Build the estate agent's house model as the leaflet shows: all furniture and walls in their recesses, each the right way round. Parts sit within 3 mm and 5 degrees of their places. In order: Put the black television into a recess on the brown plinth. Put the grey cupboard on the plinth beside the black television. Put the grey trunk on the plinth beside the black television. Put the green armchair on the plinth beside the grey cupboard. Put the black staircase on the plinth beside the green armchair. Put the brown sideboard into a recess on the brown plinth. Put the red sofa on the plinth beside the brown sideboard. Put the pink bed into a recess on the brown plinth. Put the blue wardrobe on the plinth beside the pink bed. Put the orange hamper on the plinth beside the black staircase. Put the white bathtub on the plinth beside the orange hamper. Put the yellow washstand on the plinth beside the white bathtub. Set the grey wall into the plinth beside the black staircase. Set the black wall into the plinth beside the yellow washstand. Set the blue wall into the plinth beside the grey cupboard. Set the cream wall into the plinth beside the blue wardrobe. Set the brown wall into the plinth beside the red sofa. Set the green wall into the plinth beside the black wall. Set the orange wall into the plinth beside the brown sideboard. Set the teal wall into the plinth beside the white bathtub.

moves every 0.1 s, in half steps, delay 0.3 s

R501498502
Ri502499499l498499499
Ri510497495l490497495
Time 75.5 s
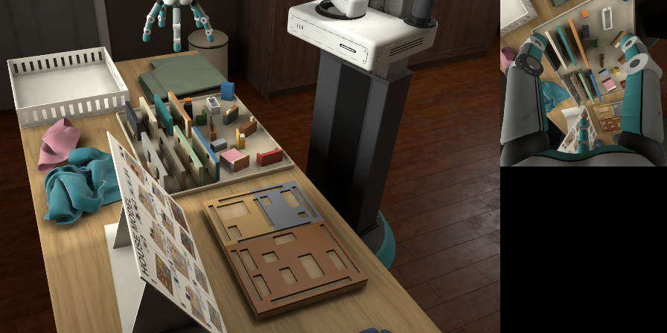C537 R458634586500600500564500423158t500410647i585472647m553573647r447573647l415472647e540515606

Ri519494489l481494489
Ri518494489l482494489
Ri516495489l484495489
Ri512496491l488496491
hold
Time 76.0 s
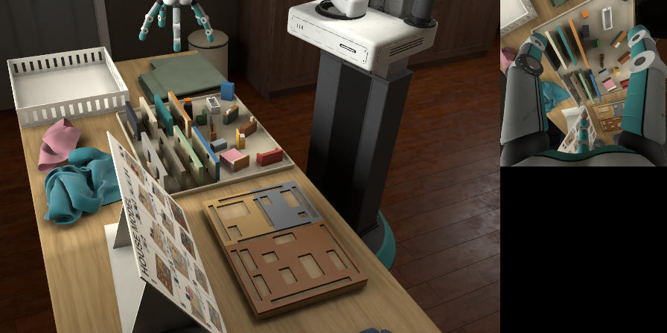C537 R458634586500600500564500423158t500410647i601467638m553573647r447573647l399467638e540515606

hold
hold
B500503498
B500512493
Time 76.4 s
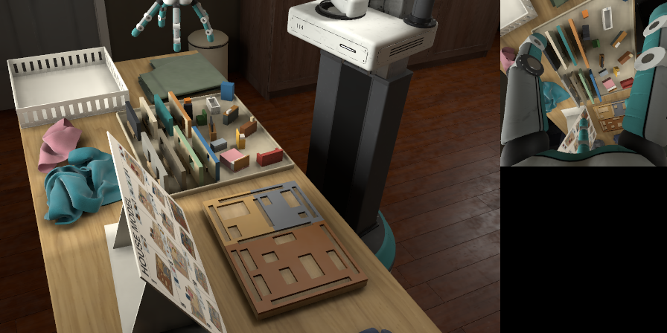C537 R458634586500600500564500423158t500410647i613463629m553573647r447573647l387463629e540515606

B501524487
B501536480
B502546475
B502553471
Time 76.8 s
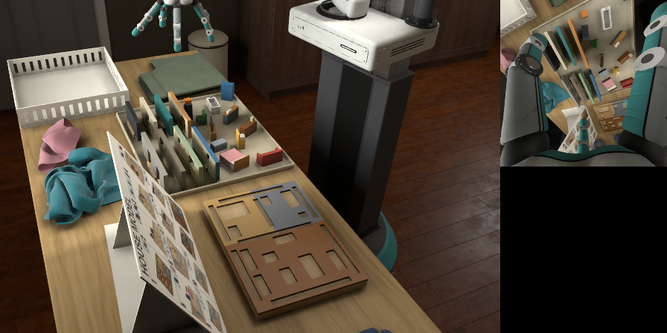C537 R460634586500600500562500421158t500410647i613463629m553573647r447573647l387463629e543515603

B503558467
B503562465
B503563464
B503561465
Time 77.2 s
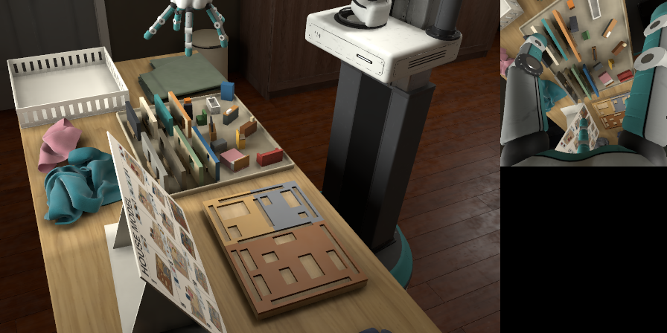C537 R471634578500600500555500416158t500410647i613463629m553573647r447573647l387463629e555515589

B503557468
B502551471
B502543476
B501534481
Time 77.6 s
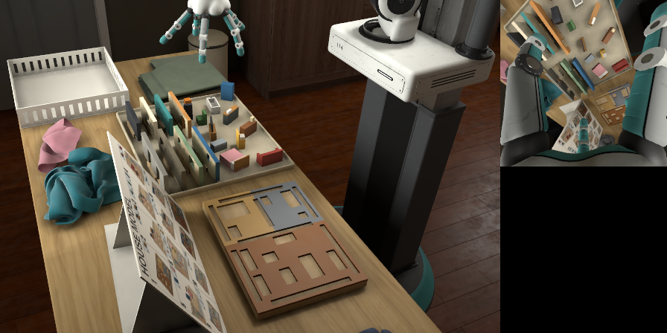C537 R482634567500600500546500411158t500410647i613463629m553573647r447573647l387463629e567515570

B501522487
B500510494
hold
hold
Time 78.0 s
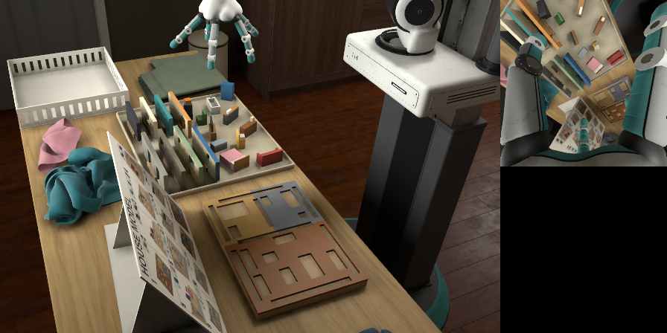C537 R488634561500600500540500408158t500410647i613463629m553573647r447573647l387463629e573515559

hold
hold
hold
hold
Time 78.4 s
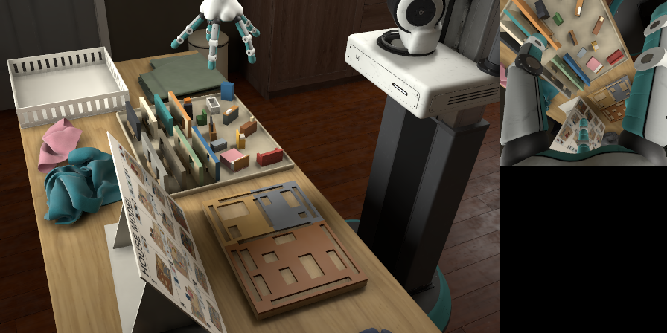C537 R488634562500600500540500408158t500410647i613463629m553573647r447573647l387463629e573515558

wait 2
R501506502e500508500
R501520502e500522500
R503536500e500536500
R503546500e497542500
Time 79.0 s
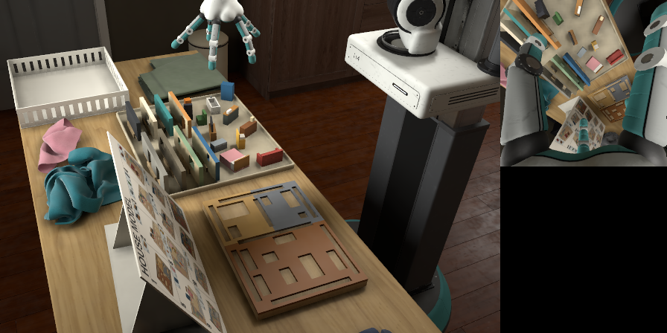C537 R488634561500600500540500408158t500410647i613463629m553573647r447573647l387463629e573516558

R501548502e496544501
R501546502e497542500
R503540500e500540500
R503532500e504538499
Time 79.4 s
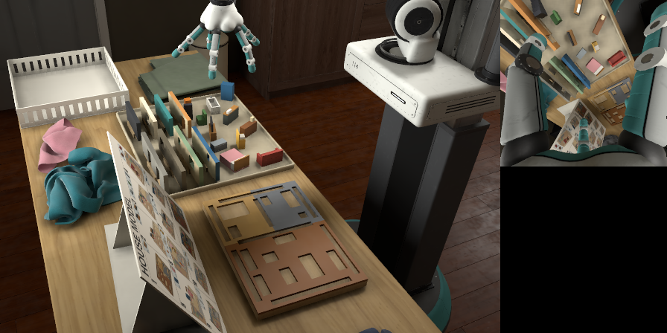C537 R488643561500600500540500408158t500410647i613463629m553573647r447573647l387463629e572525558

R501516502e507530499
hold
R501498502
hold
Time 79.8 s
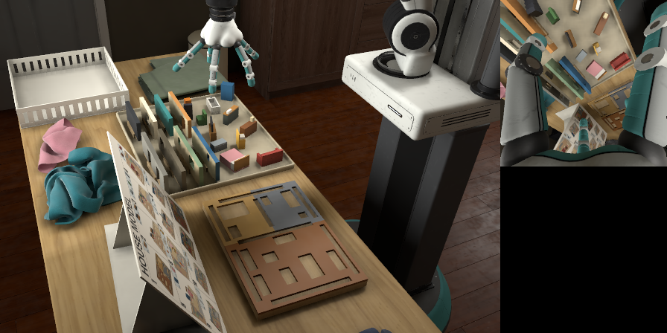C537 R488652561500600500540500408158t500410647i613463629m553573647r447573647l387463629e573533558

hold
hold
R501498502500502500500t500504500m498497500r502497500
R502498503500506500500t500507500m496494500r504494500
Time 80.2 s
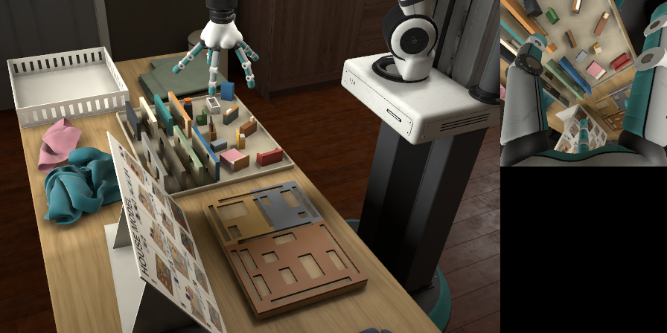C537 R488652561500600500540500408158t500410647i613463629m553573647r447573647l387463629e573533558

R501498507500518500500t500510500m494492500r506492500
R496500511500530500500t500510500m494492500r506492500
R494502515500544500500t500509500m494492500r506492500
R493506521500558500500t500507500m494491500r506491500
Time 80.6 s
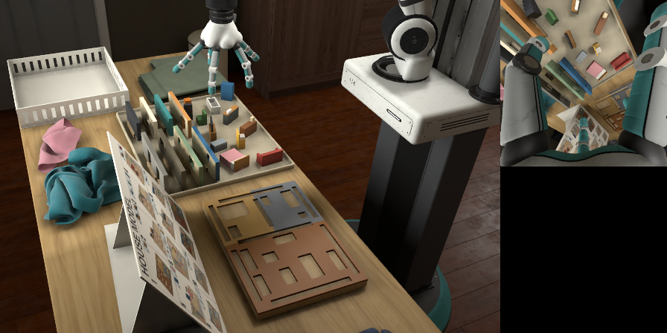C537 R488652562500600500534500406149t500417647i613463629m549567647r451567647l387463629e573533558

R493518523500566500500t500505500m494491500r506491500
R490534523500570500500t500505500m494491500r506491500
R489548524500572500500t500506500m493491500r507491500
R490560523500572500500t500507500m493491500r507491500
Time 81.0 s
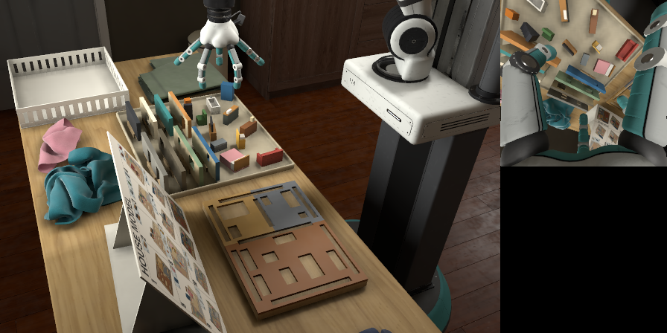C537 R486654566501600500493500400125t500428647i613463629m541556647r459556647l387463629e570534560

R490566523500572503500t500508500m493491500r507491500
R490566523501572502500t500508500m493491500r507491500
R491566525500572500500t500508500m493491500r507491500
R490566523501570502500t500508500m493491500r507491500
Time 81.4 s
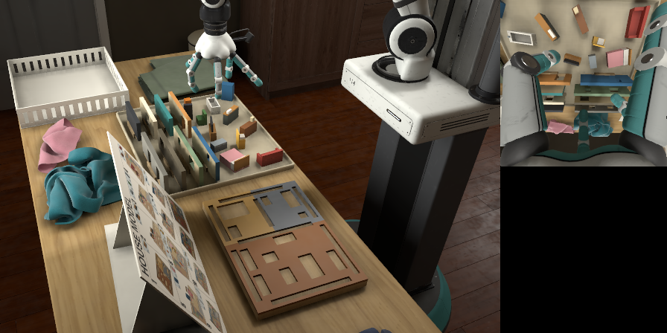C537 R483667571500600500442500419102t500436647i613463629m533546647r467546647l387463629e561539562

R492564522501566502500t500509500m493490500r507490500
R494562518501558502500t500510500m493490500r507490500
R495556514498542501500t500510500m493490500r507490500
R497546510498528501500t500511500m493490500r507490500
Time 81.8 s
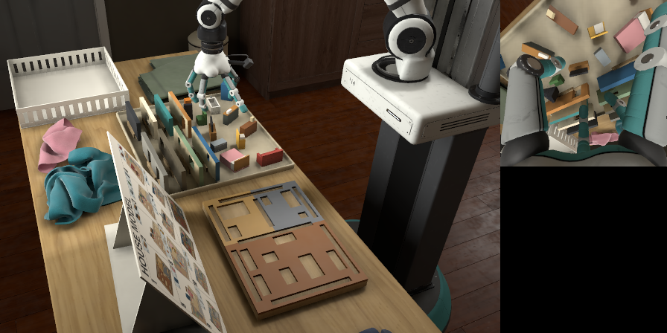C537 R481682575500600500408500460078t500446647i613463629m525535647r475535647l387463629e551546565

R499528506501516502500t500511499m493490499r507490499
R501512502t500511499m496495499r504495499
Rt500511500m497495500r503495500
R503500500t500511500
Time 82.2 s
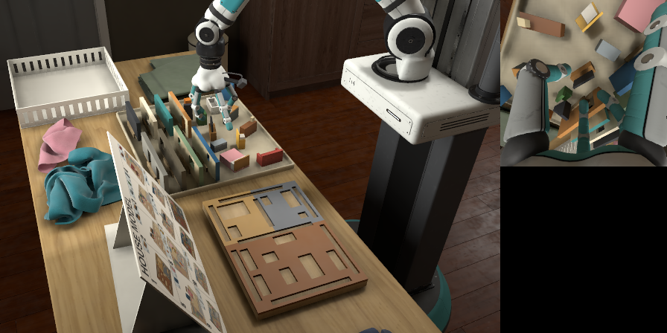C537 R479692578500600500401500483050t500459647i613463629m517524647r483523647l387463629e544551567

Rt500508500m500499500r500499500
Rt500503498i499500501m497496498r503496498l501500501
Rt500501500i500501500m499500500r501500500l500501500
Rt500503500i500501500l500501500
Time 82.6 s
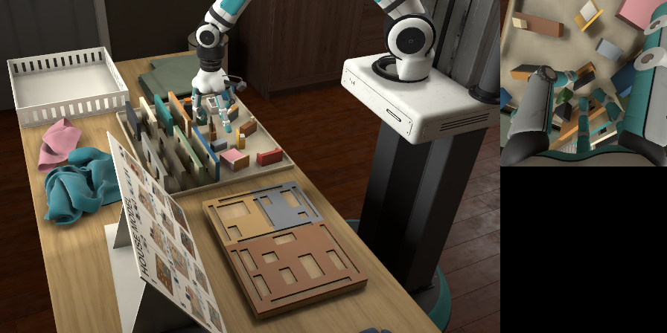C537 R480693578500600500401500483034t500472647i613463629m514519647r486519647l387463629e544551567

R503496500t500502500m499499500r501499500
Rt500505498i498500501m497496498r503496498l502500501
Rt500501501i503498497m501500500r499500500l497498497
Ri502499498l498499498
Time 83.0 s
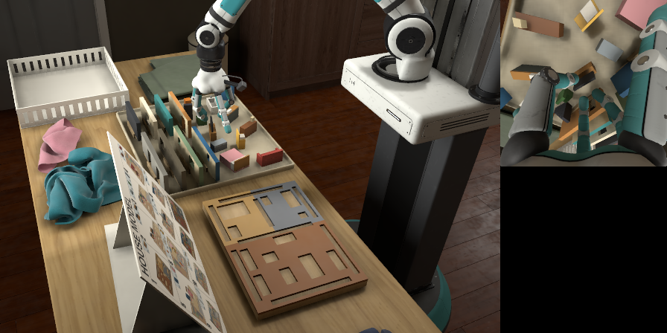C537 R480692578500600500401500483031t500475646i610465632m513519647r487519647l390465632e544551567

Ri505498495l495498495
hold
R503500500m500501500r500501500
R504504499i501500499l499500499
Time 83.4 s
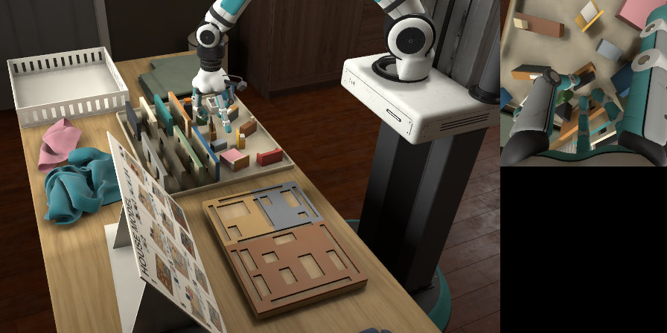C537 R480692578500600500401500483030t500476647i611464631m514518646r486518646l389464631e544551567

R504512499
R503522500500502500500
R503528500
R503532500
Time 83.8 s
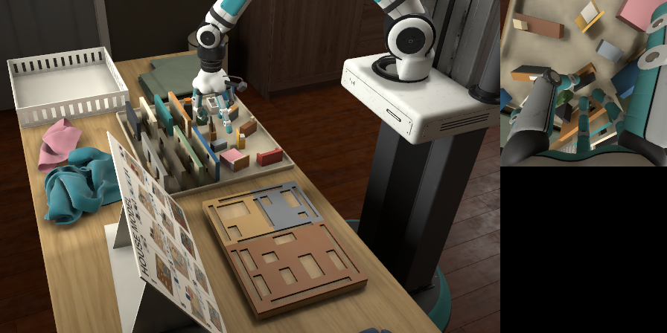C537 R480694578500600500401500483031t500476647i613463629m514519646r486519646l387463629e544552567

R503532500
R500530500
R503526500
R503516500
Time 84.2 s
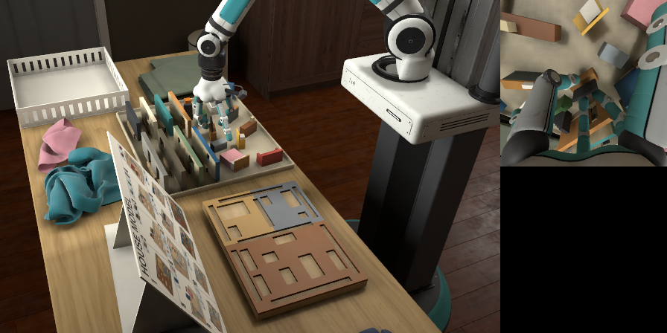C537 R480701578500600500401500484031t500476647i613463629m514519646r486519646l387463629e540556568

hold
R500500500
hold
hold
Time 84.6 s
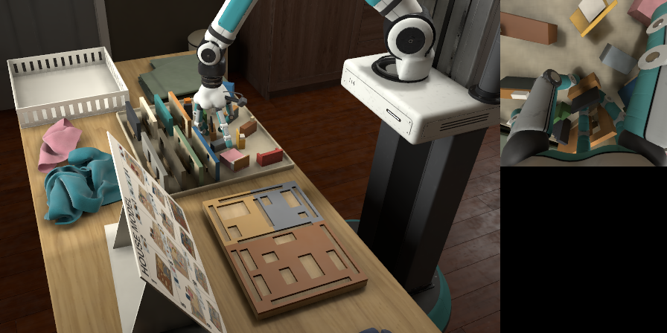C537 R480705578500600500401500484031t500476647i613463629m514519646r486519646l387463629e538558568

hold
Rt500505499m498497500r502497500
Rt500506499m497496500r503496500
hold
Rt500504500m497496500r503496500
Rt500504501m497496500r503496500
R503498500t500504500m497496500r503496500
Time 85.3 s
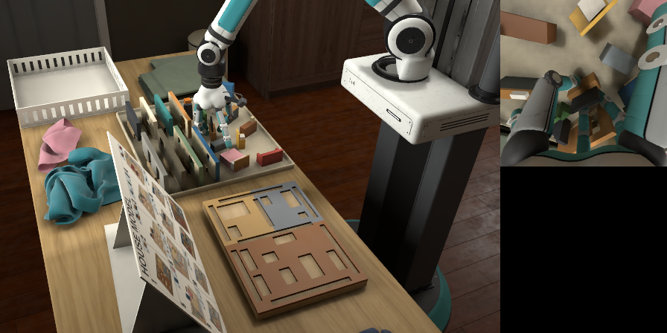C537 R480705578500600500401500484024t500481646i613463629m512516647r488516647l387463629e538558568

Rt500502499m499498499r501498499
Rt500505496i497501503m497495496r503495496l503501503
Rt500509494i494502505m496493495r504493495l506502505
Rt500510494i494502505l506502505
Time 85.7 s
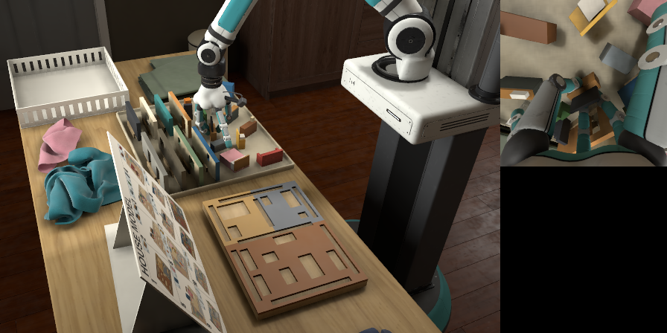C537 R480705578500600500401500484018t500483648i613463629m510514648r490514648l387463629e538558568

R502494499i494502505l506502505
R502484496i494502505m497493496r503493496l506502505
R505464486i494502505l506502505
R509438470500498500500i494502504l506502504
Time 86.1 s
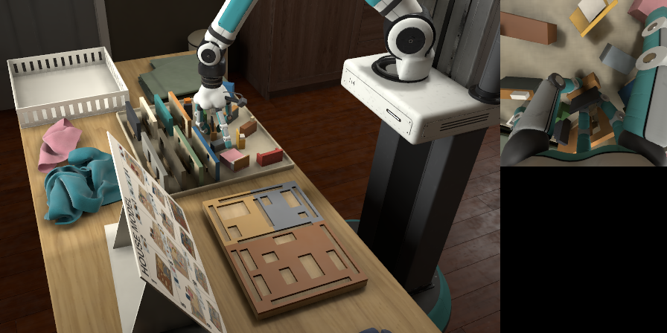C537 R480705578500600500401500484016t500484646i607465634m509513646r491513646l393465634e538558568

R517424444500496500500i494502504l506502504
R523422416500496500500i493502504m498493497l507502504
R527440395499496498500i493502504r502493497l507502504
R528468384499494498500i493502504l507502504
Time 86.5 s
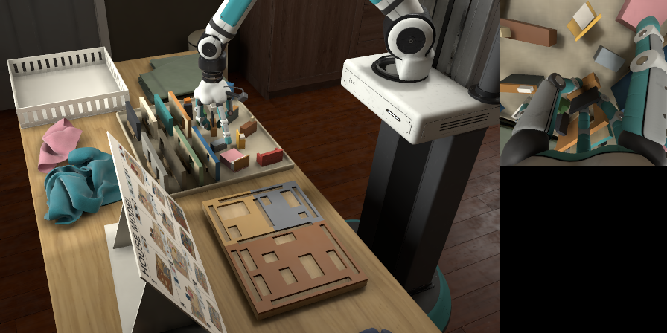C537 R481695573500600500401500483016t500484646i600468639m509513646r491513646l400468639e545550564

R529488378499494498500
R531496377497494500500i496501502l504501502
R531498377498494501500
R531498377500494500500
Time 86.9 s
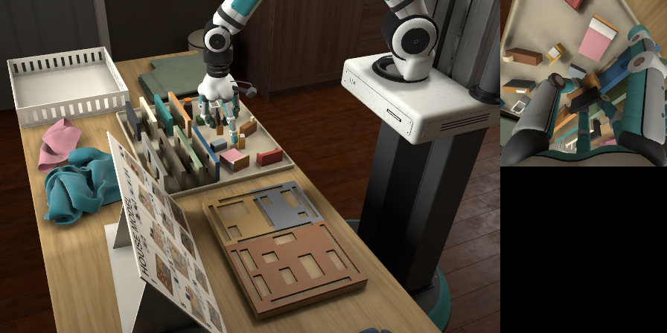C537 R487685549500600500402500479016t500484646i593470644m509513646r491513646l407470644e553544552

R531498377499494498500
R529500378497494500500
R529500378497496500500
R529498378497494500500
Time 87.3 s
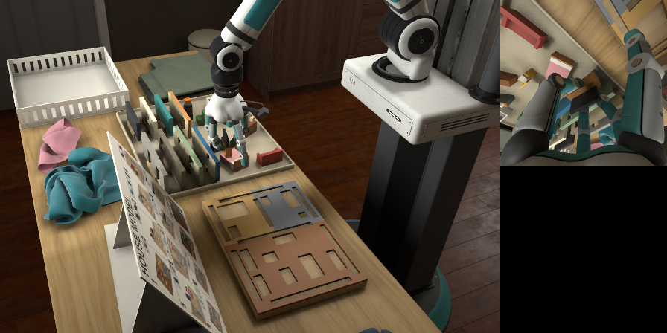C537 R494685522500600501403500475016t500484646i590471645m509513646r491513646l410471645e556543540

R529498378497494500500
R529500378497494500500
R529500378499494498500
R529498378500494500500m499492496r501492496l501501500
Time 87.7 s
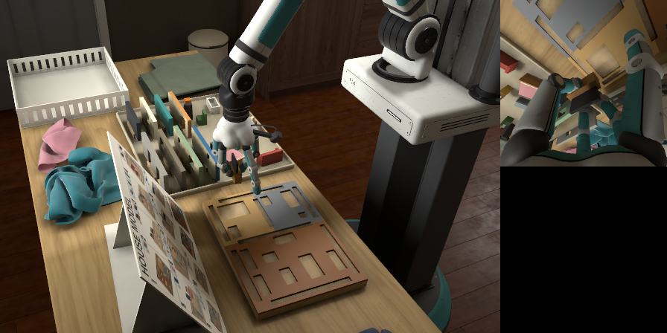C537 R500685495500600500404500471016t500484646i590471645m509513646r491513646l410471645e559546528

R531498377498494501500
R529500378497494500500
R529510381
R528526387497496500500
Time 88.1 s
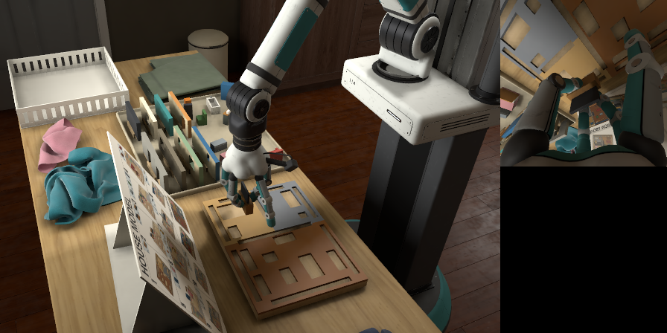C537 R507685467500600501406500467016t500484646i590471645m509513646r491513646l411471645e561551515

R523540400497494500500
R518546422
R513540449498498501500
R507524474498498501500
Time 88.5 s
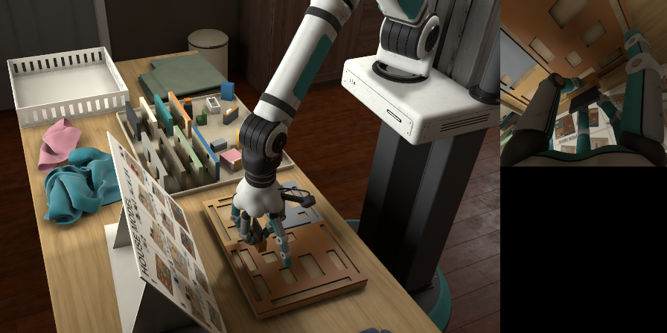C537 R513689441500600500407500463016t500483646i590471645m509512646r491512646l411471645e562562501

R504510492
R500502500
hold
Rm500493497r500493497
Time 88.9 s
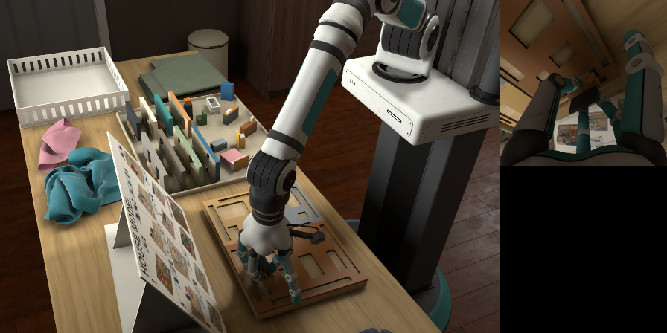C537 R516696431500600500408500462016t500483646i590471645m509512646r491512646l411471645e561569495

hold
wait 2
R499496506
hold
hold
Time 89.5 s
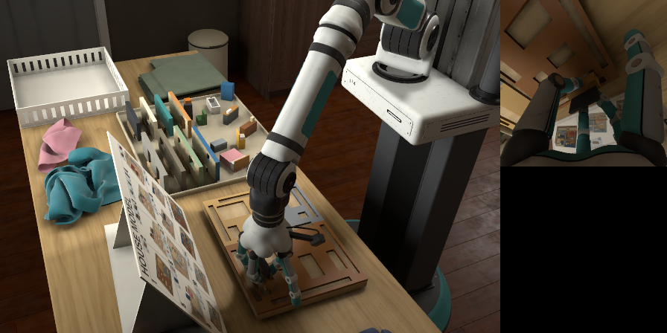C537 R516697430500600500408500462016t500483646i590471645m509512646r491512646l411471645e561569495

hold
R498504501500500497500
R497508502502502496500
R497508502502502496500
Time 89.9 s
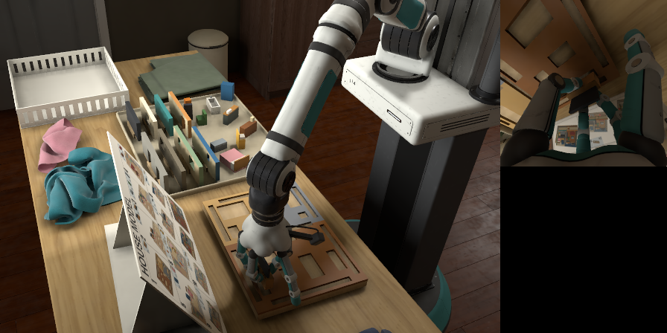C537 R516697431500600500408500462016t500483646i590471645m509512646r491512646l411471645e561568496

R498504501
R500502503502500499500t500511494
hold
hold
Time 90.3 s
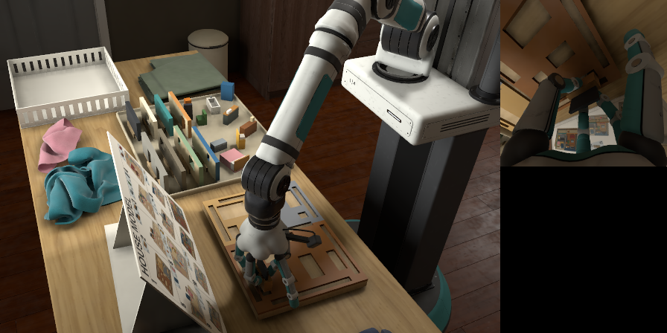C537 R515699431502600501407503462016t500483646i590471645m509512646r491512646l411471645e560571495

hold
R501498502
R501500502
hold
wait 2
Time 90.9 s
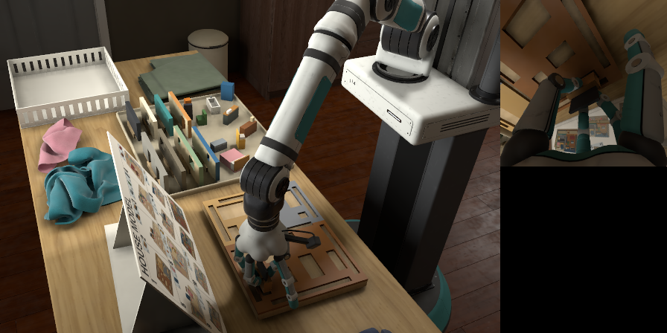C537 R515699431503600502407503462016t500483646i590471645m509513646r491513646l411471645e559572494

R501500502
R500504500497500500500m500493498r499493498
hold
R501500502
hold
R501502502
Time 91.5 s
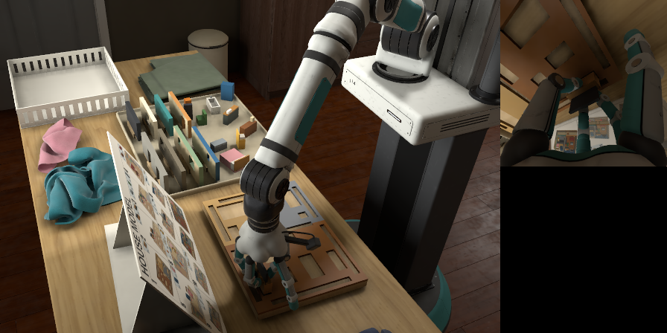C537 R515700430503600501407503462016t500483646i590471645m509513646r490513646l411471645e559572494

R501504502
R501506502
R501504502
R501502504
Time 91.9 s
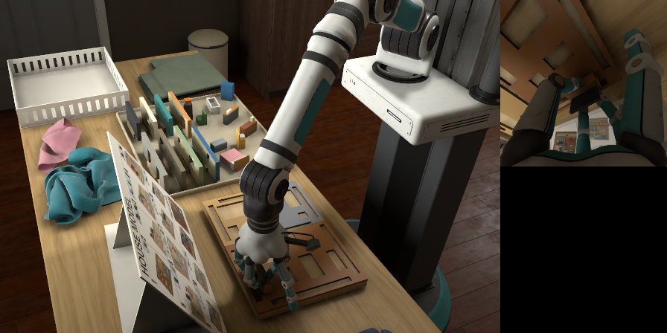C537 R515701430503600501407503462016t500483646i590471645m509513646r490513646l411471645e559573494

R501502504
hold
hold
R501502502t500506497m500496498r500496498
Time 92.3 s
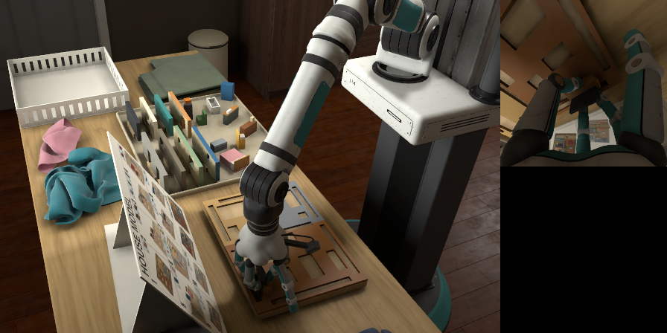C537 R515702430503600500407503462016t500483646i590471645m509513646r490512646l411471645e559573494

Rt500501500m500500501r500500501
Rt500499500m501501500r500501500
Rr499501500
R500498503t500499499m501501499
R501492504i501500499m502501500r498501500l498499499
R502484503t500495500i503499499m504505500r496504500l497499499
R502474503t500495500i512496493r497504500l487496493
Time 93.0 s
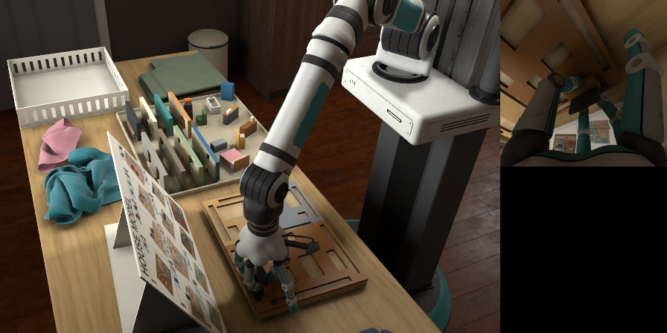C537 R515702430503600501407503462019t500481647i590471645m510514646r490514646l411471645e559574494

R500450510500502500500i513496492r498504500l484495491
R499426524500504500500t500499500i513496491l485495490
R495414549500508500500i512496491l489496491
R491414576500512500500i509497493l495498496
